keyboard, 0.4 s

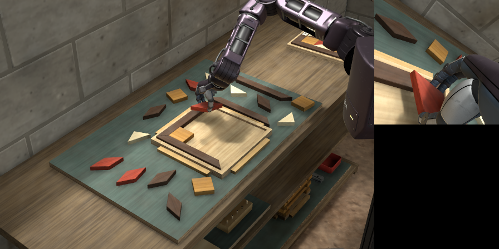R 48 1014 1472, 0 100 1, -48 -1 88, 35, tips 13 15 104, 20 63 105, 5 63 105, -8 34 48, -18 34 44. Base. Camera 1924, -1 60 80, 100 1 0

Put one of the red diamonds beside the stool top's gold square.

> a11 f11 s85 q16 x15
